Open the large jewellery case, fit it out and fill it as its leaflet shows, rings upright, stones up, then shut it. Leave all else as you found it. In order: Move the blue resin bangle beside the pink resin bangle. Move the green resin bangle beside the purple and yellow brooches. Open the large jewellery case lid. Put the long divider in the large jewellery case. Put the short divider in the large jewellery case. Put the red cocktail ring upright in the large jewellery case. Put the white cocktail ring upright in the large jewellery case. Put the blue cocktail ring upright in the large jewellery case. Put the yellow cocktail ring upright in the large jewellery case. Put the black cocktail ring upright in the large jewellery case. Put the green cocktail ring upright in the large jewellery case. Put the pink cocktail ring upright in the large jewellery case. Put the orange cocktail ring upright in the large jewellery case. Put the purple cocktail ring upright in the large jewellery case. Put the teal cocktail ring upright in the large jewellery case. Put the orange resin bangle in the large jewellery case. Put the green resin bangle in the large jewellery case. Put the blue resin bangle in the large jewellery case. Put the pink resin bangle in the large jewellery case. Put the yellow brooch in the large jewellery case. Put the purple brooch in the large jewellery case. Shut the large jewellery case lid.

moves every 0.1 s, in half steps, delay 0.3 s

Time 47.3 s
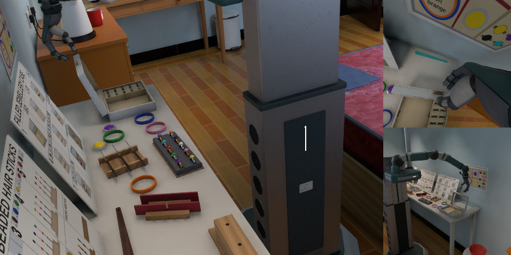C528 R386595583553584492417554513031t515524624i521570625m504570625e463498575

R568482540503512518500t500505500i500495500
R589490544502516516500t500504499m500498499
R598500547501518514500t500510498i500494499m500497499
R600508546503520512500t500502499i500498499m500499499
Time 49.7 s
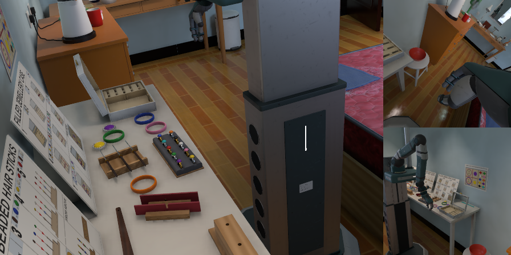C528 R496610630496598480463518591020t515529624i521564626m504564626e506465621

R591520535506536504500
R591518535505536502500
R591518535505536502500
R593520534505536502500
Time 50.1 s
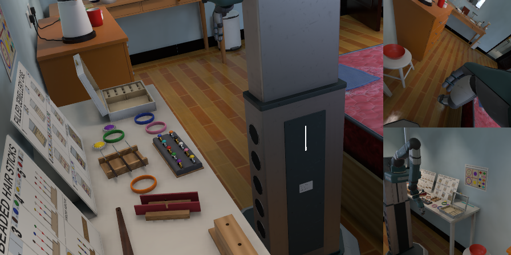C528 R514615638488598484490514598020t515529624i521564626m504564626e520472633

R595520533505536502500
R598522534507538502500
R598522536507536502500
R601522537507536502500
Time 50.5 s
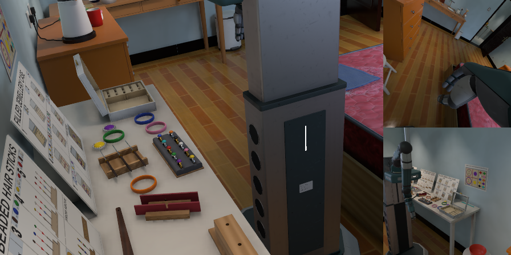C528 R533619645482598492516511598020t515529624i521564626m504564626e537478640

R602522535507534502500
R602520535507532502500
R603522537507530502500
R602522535509528501500
